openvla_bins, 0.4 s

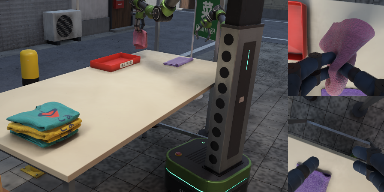R 446 -443 2530, -17 89 43, 97 23 -9, 47, tips 0 -33 146, 12 31 147, -12 31 147. L -31 -480 2412, -5 93 35, 55 -27 79, 2, tips 0 10 143, 12 -9 145, -12 -9 145. Base. Camera 603, 4 -94 -35

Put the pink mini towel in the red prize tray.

127 128 130 128 128 128 95 128 128 128 128 128 128 128 128 128 127 129 130 128 128 128 0 128 128 128 128 128 128 128 128 128 128 128 128
